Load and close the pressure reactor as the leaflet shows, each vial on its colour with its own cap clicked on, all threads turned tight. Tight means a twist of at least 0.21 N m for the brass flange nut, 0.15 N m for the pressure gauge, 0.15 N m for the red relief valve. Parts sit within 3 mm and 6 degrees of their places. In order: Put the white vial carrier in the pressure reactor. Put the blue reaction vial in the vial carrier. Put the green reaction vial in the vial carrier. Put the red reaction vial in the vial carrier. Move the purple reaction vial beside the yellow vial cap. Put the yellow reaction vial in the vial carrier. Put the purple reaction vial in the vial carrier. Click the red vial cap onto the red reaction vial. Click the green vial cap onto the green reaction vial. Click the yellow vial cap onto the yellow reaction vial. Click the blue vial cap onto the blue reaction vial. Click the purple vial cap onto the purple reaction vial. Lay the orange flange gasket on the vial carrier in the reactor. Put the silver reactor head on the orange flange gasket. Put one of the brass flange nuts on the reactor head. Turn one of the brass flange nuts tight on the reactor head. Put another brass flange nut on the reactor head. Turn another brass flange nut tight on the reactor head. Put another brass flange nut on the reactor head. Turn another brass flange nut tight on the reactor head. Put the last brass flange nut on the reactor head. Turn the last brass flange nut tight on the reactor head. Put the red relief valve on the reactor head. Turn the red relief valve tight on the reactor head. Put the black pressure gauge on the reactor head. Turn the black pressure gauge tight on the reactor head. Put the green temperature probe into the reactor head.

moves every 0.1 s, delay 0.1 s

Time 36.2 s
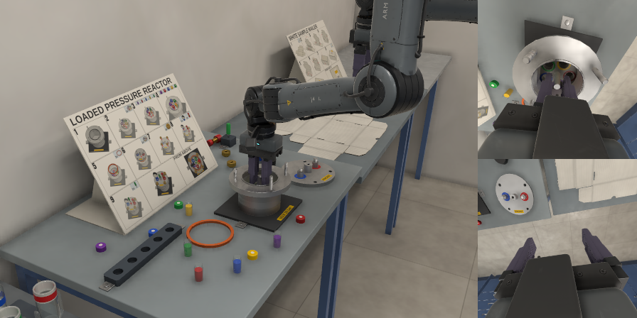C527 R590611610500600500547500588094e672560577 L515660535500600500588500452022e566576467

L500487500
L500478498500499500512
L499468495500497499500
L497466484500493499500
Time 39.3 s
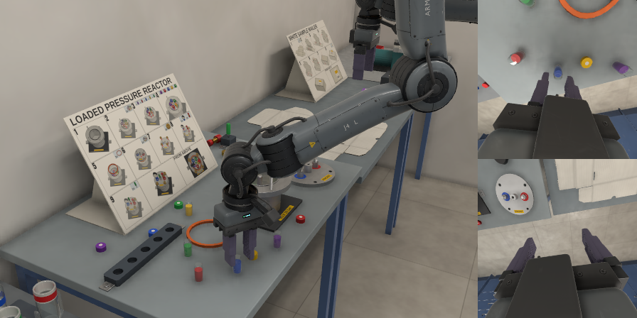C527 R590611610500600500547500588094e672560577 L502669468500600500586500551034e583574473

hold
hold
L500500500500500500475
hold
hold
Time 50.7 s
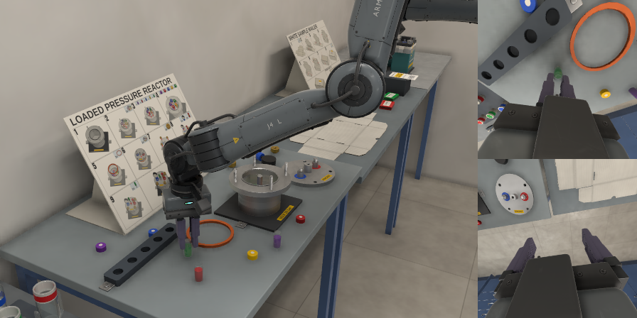C527 R590611610500600500547500588094e672560578 L474670482500600500596500527015e551574463

hold
hold
L500500500500500500495
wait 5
L501493500
L502484502
L510476514500499500500
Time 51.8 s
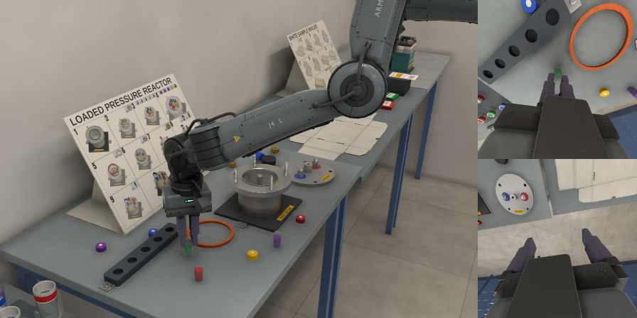C527 R590611610500600500547500588094e672560578 L475668482500600500596500527015e551574462

L518472529500498500500
L525470538500497500500
L527469540500497500500
L528468541500497499500
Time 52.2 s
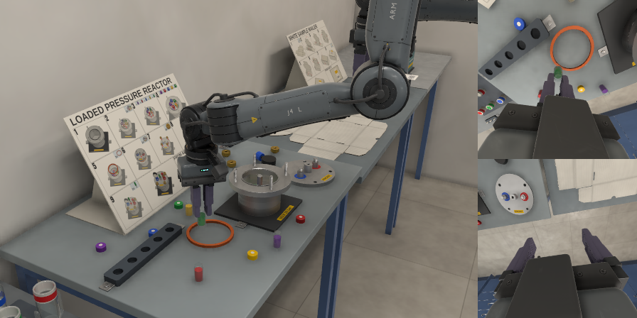C527 R590611610500600500547500588094e672560578 L481657492499600500595501530015e562576466

L528468542500497499500
L527468543500497500500
L528469543500497500500
L529475544501497500500
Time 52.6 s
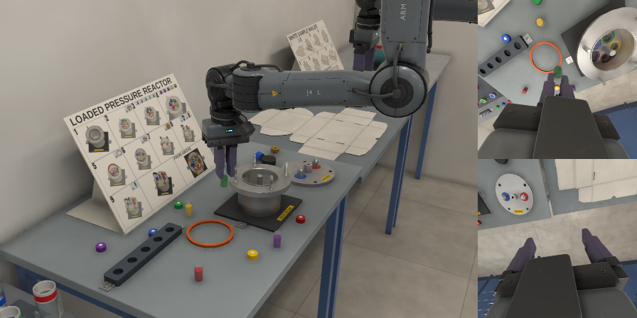C527 R590611610500600500547500588094e672560578 L494642511499600499594501535015e572576471

L530485545501497499500
L529500543500497499500
L526512540500497500500
L520517529500498500500
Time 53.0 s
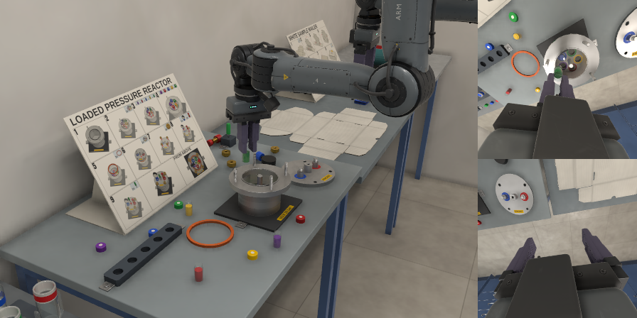C527 R590611610500600500547500588094e672560578 L508636533499600499592501540015e573576471

L512517518501498500500
L505513509
L502510503
L500506501
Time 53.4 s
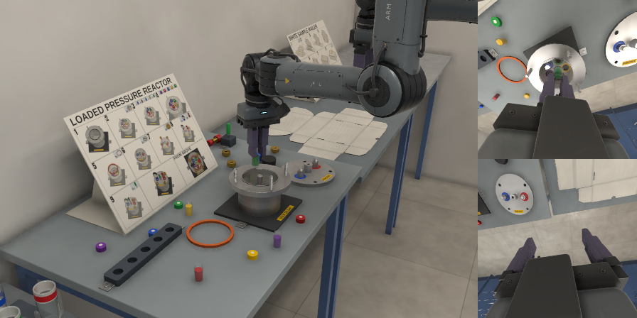C527 R590611610500600500547500588094e672560578 L513643540499600500591501542015e568576470

L500503500
hold
hold
hold
hold
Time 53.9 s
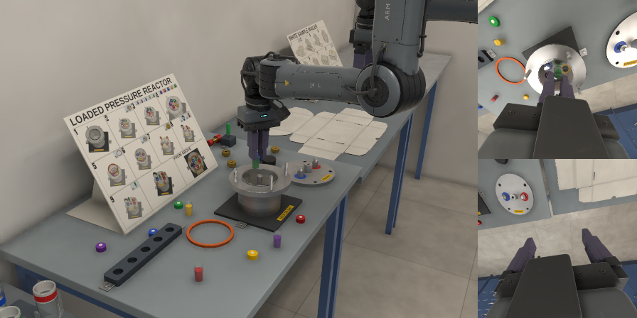C527 R590611610500600500547500588094e672560578 L513644540499600500591501542015e568576470

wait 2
L499507500
L499514500500501499500
L500519500
L500523500
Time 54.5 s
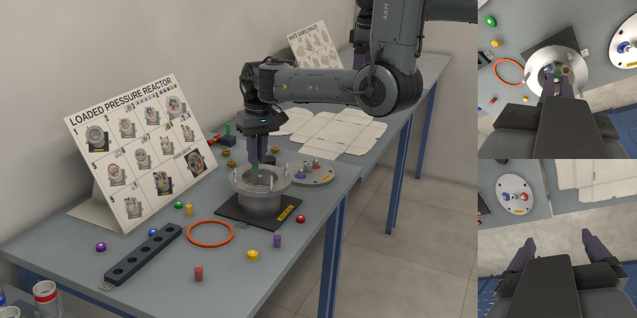C527 R590611610500600500547500588094e672560578 L513649540500600500591500541015e567576470

L500522499
L500518500
L500515501
L500512500
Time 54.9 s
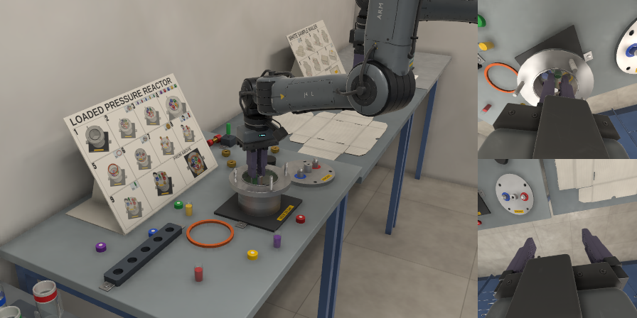C527 R590611610500600500547500588094e672560578 L513658540500600500591500541015e564576470

L500509499
L500508499
L500506500
hold
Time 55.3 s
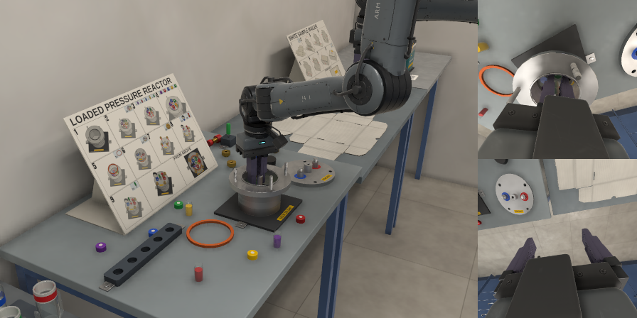C527 R590611610500600500547500588094e672560578 L513662540500600500591500541015e562576471

L500501500
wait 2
L501501500500500500510
L501501500500500500503
L501497500
L500489500
L500478500500500500519
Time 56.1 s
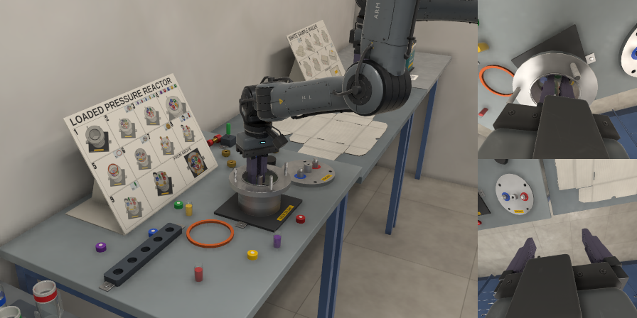C527 R590611610500600500547500588094e672560578 L513661540500600500591500541019e562576471

L499468499
L495465489500503500500
L488466472500507500500
L482477457500511500500
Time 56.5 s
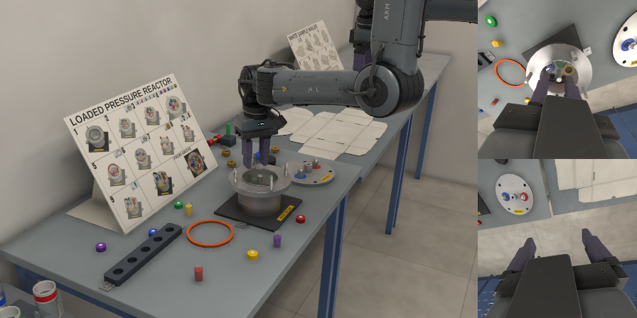C527 R590611610500600500547500588094e672560578 L511647536500600500593500538034e567576469

L479495448499513500500
L477508444499514499500
L477514444500514500500
L478516445500514500500
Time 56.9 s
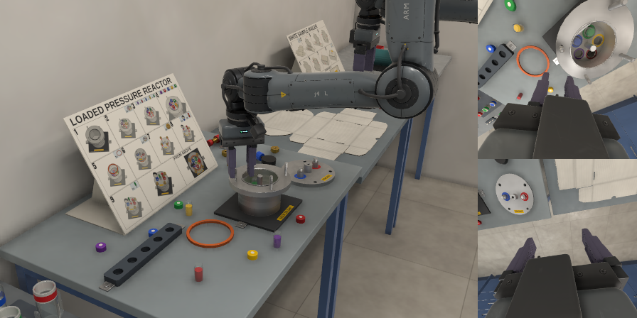C527 R590611610500600500547500588094e672560577 L502646513501600500598499519034e575575468

L477516444499514500500
L476515444500514500500
L476515444500514500500
L477515446500513500500
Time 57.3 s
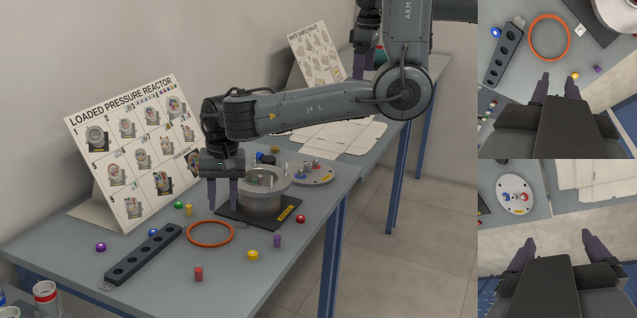C527 R590611610500600500547500588094e672560577 L493652491501600500600499500034e571575464

L478514447499513501500
L481514454499511501500
L486512466500508500500
L491511480500505500500
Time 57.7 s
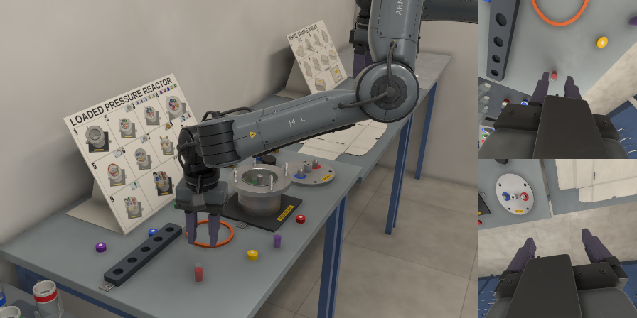C527 R590611610500600500547500588094e672560577 L483659466500600500598500479034e560573452

L497511491500503500500
L500508497
L500505500
hold
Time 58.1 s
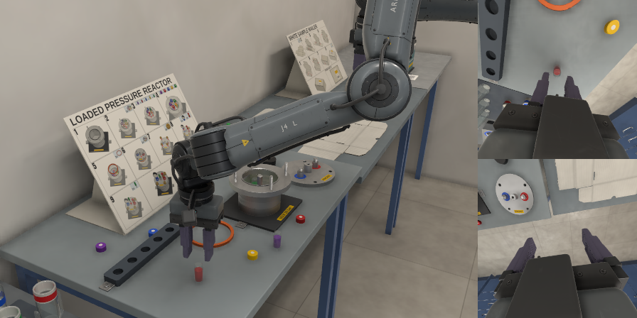C527 R590611610500600500547500588094e672560578 L481663462501600500597499475034e556571448

hold
L500500500
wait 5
L500507501
L501513501500499500500
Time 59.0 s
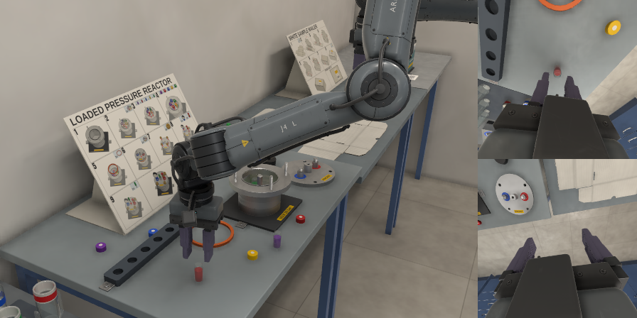C527 R590611610500600500547500588094e672560578 L481664463500600500597500475034e556571448

L501513501
L500510500
L500507500500500501500
L500504501
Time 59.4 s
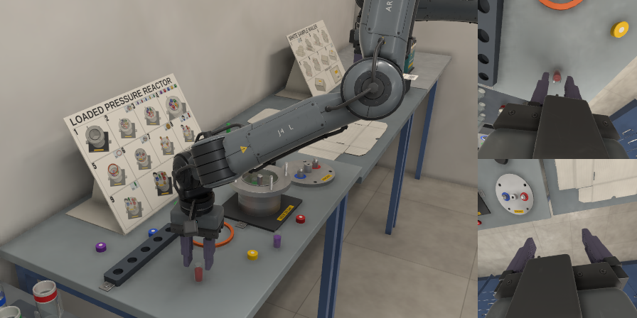C527 R590611610500600500547500588094e672560578 L481669463500600500597499476034e554571448

hold
hold
L500500500500500500476
hold
hold
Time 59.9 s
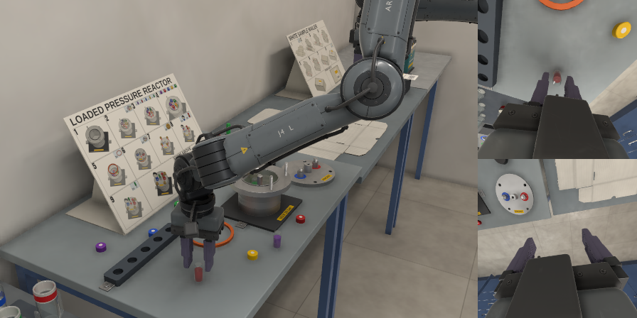C527 R590611610500600500547500588094e672560578 L481670463500600500597500476034e554571448

hold
hold
hold
hold
L500500500500500500495
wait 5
L500491500
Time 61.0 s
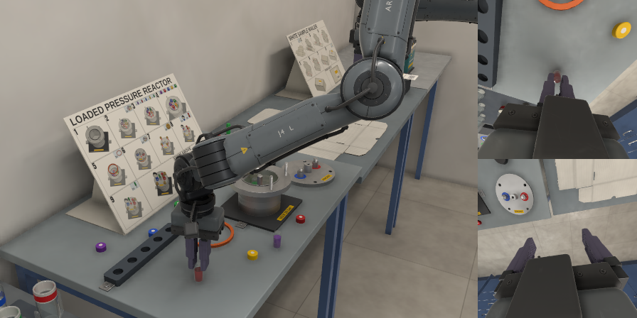C527 R590611610500600500547500588094e672560578 L481670463500600500597500476015e554571448

L502482503500498500500
L511478518500490500500
L520477536500481500500e533510527
L526476547500476499500
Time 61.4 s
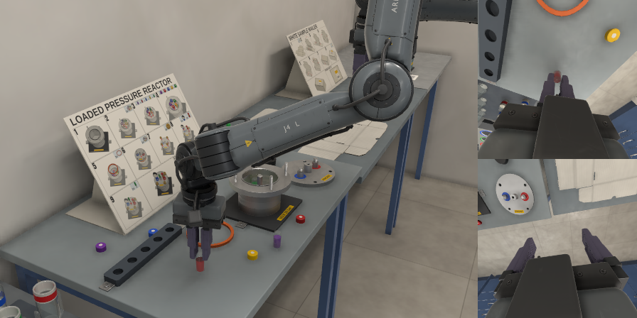C527 R590611610500600500547500588094e672560578 L482665465499600500598500479015e559572450

L528474549500473499500
L528473549500472500500
L529473550500472500500
L529474551500473500500
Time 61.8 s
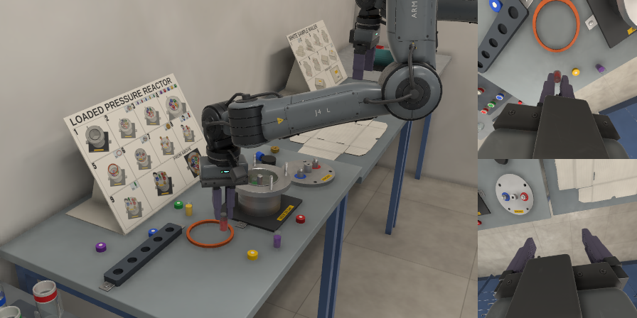C527 R590611610500600500547500588094e672560578 L495652487500600500598500522015e576575464

L528474551500473500500
L528474550501473500500
L528476550501473500500
L527487549500474500500
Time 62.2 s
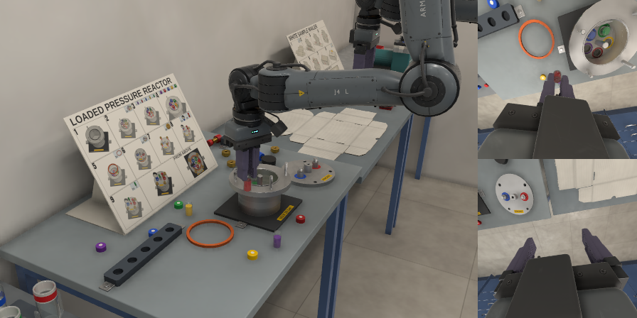C527 R590611610500600500547500588094e672560578 L508640510499600500580501560015e584573465

L525499546500475499500
L519510534501481499500
L513517523501487500500
L507516511500493500500
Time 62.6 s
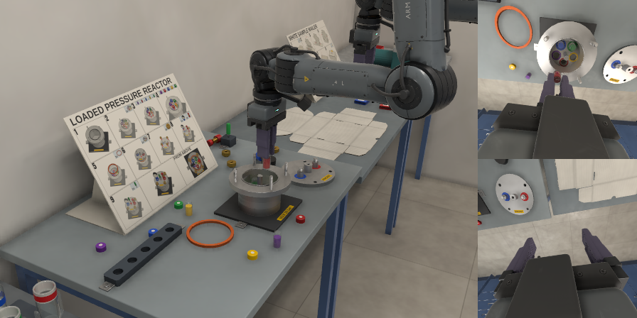C527 R590611610500600500547500588094e672560578 L518638529500600500554500584015e578574462

L502512504
L500507502501500500500
L500504501
hold
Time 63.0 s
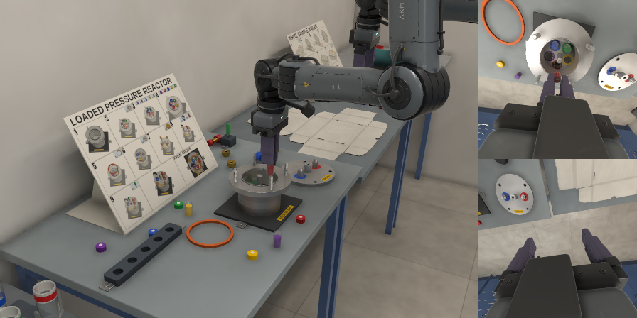C527 R590611610500600500547500588094e672560578 L520644532500600500548500588015e576574463

hold
hold
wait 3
L500507499
L501514498
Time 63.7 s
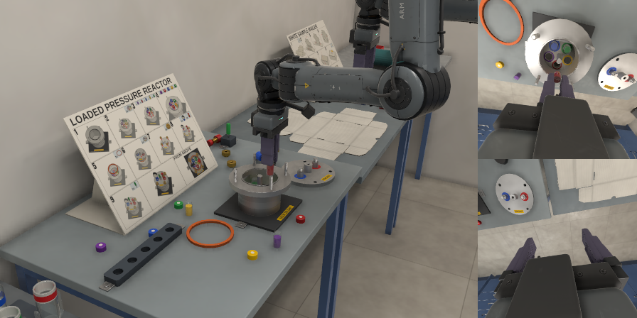C527 R590611610500600500547500588094e672560577 L520644532500600500548500587015e576574462

L501519499
L501523499
L500522499
L500518500
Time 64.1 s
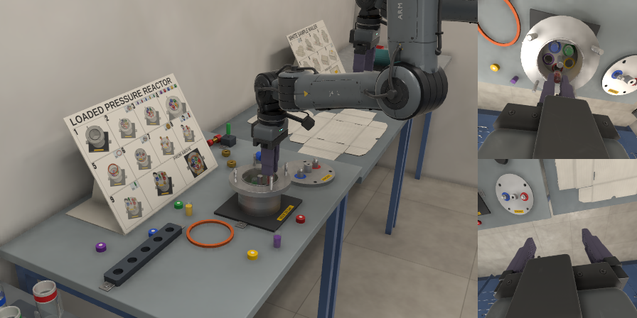C527 R590611610500600500547500588094e672560577 L520653532500600500548500587015e575575463

L500515501
L500512500
L500510499
L500508500
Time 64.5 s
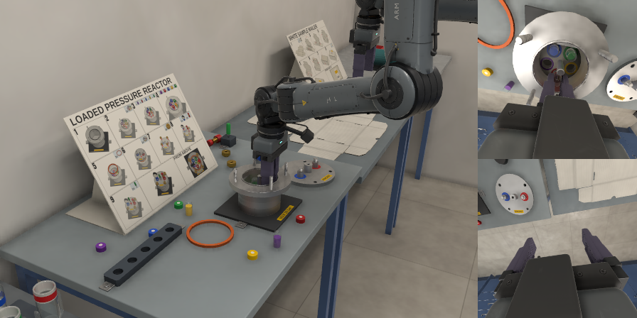C527 R590611610500600500547500588094e672560578 L520660532500600500549500587015e573575464

L500505500
L500503500
hold
hold
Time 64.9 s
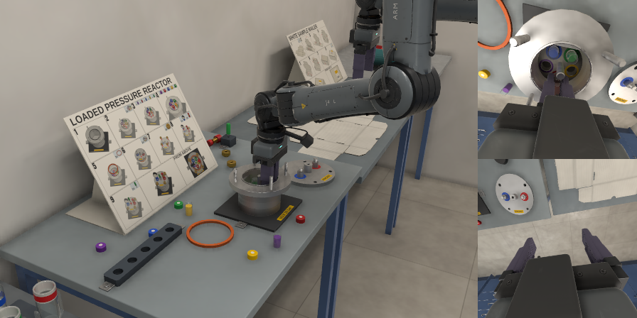C527 R590611610500600500547500588094e672560577 L520662532500600500548500587015e572575465

L500501499500500500510
L500501499500500500503
L500497499
L500490500
L500480500
L500471500
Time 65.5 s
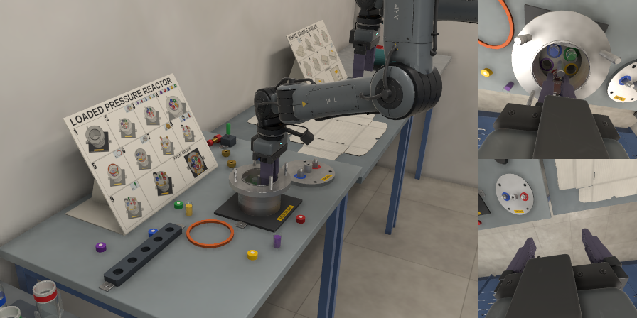C527 R590611610500600500547500588094e672560577 L520659532500600500548500587018e573575464

L501466494499505500516
L501464485499515500500
L502473473500527500500
L504489460500538500500
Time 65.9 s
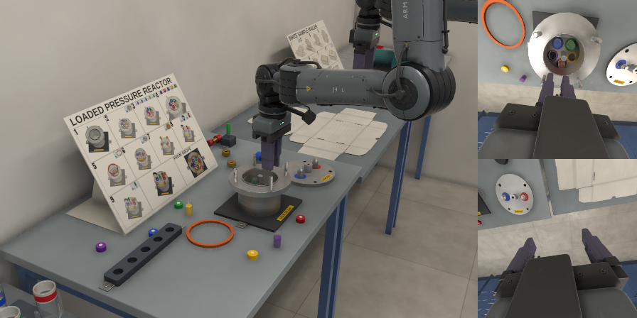C527 R590611610500600500547500588094e672560577 L521644527500600500562500579018e577574460

L505506453500545500500
L504521452500547500500
L503530454499545500500
L503532457499541500500
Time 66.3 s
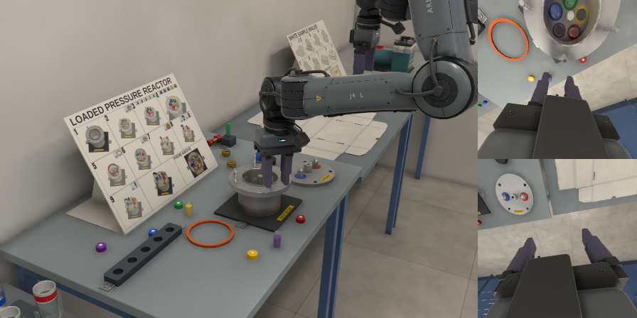C527 R590611610500600500547500588094e672560577 L522647510499600500595500530034e586570451

L503529466500533499500
L502524477500522499500
L501517488500512500500
L500511495500505500500
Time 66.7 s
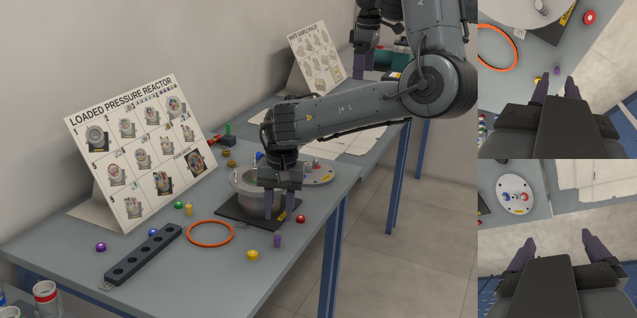C527 R590611610500600500547500588094e672560577 L524661494500600499598500478034e576565437

L500508498
R500500500 L501505500
hold
hold
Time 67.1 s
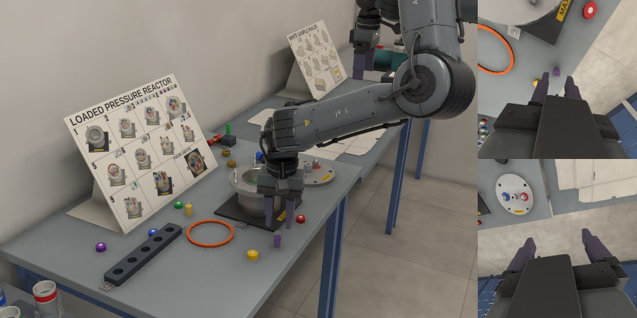C527 R590611610500600500547500588094e672560578 L524664493500600500597500476034e574565435

hold
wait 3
L499507502
L498513503
L498514502
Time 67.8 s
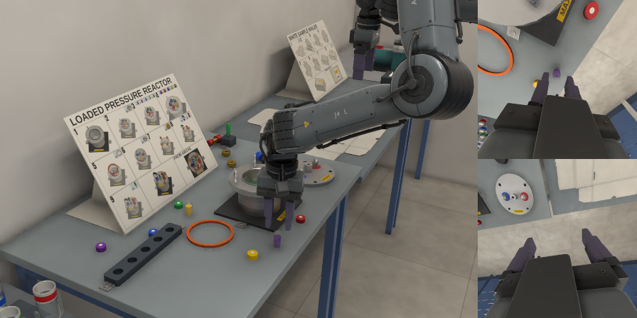C527 R590611610500600500547500588094e672560578 L524666493500600499597500476034e573565435

L500511500
L501507499
L500504500
hold
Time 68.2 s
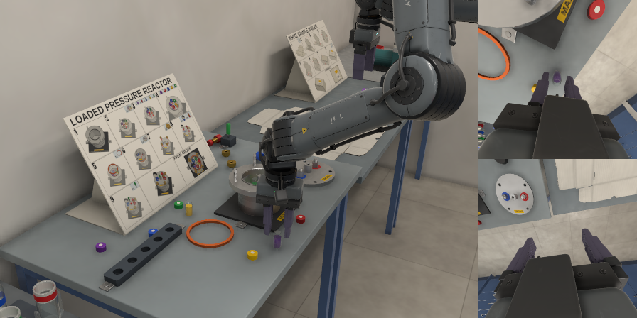C527 R590611610500600500547500588094e672560578 L524670493500600500597500476034e570566437

hold
L500500500500501500476
hold
hold
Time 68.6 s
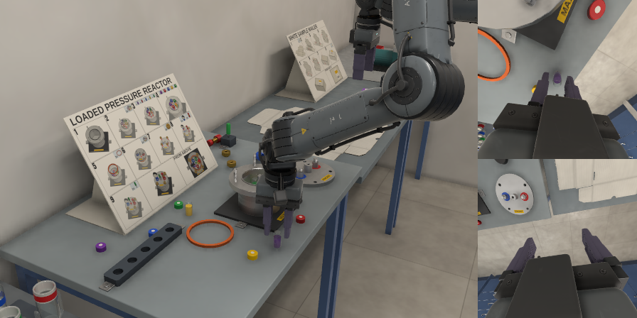C527 R590611610500600500547500588094e672560578 L523670494500600500597500475034e570566437

hold
hold
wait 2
L501500500500500500495
L501500500500500500504
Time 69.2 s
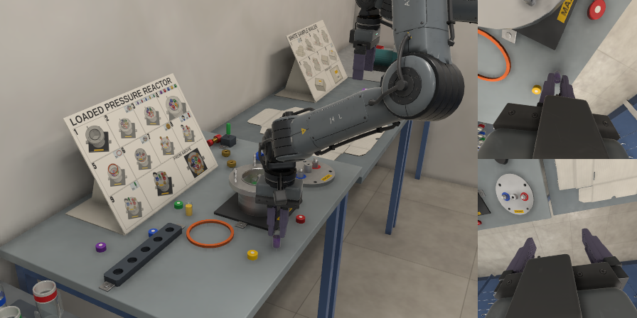C527 R590611610500600500547500588094e672560577 L523670494500600500597500475015e570566437

hold
hold
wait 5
L499492499
L499482502
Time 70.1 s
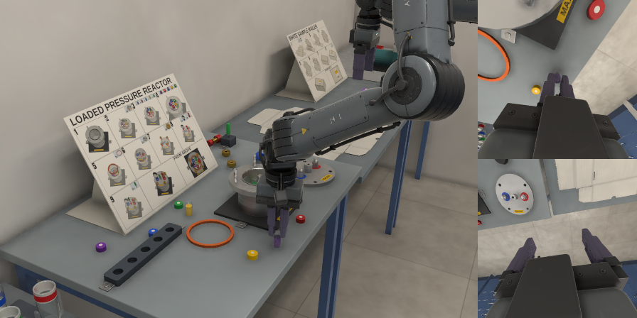C527 R590611610500600500547500588094e672560577 L524670494500600500597500475015e570566437

L497470513500499500500
L494460526
L491454534500499500500
L490452535500498500500
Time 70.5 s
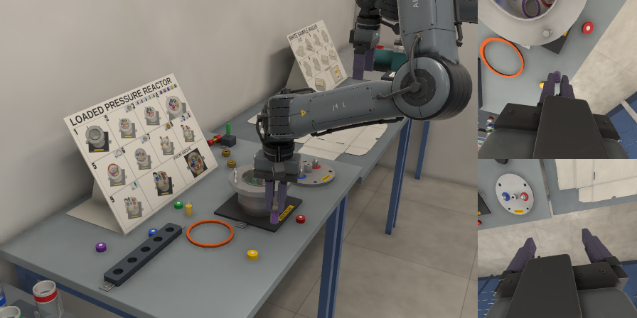C527 R590611610500600500547500588094e672560577 L522655501500600500597500476015e575567439

L490453535500498500500
L490458536500498500500
L489477539
L488498540499499500500
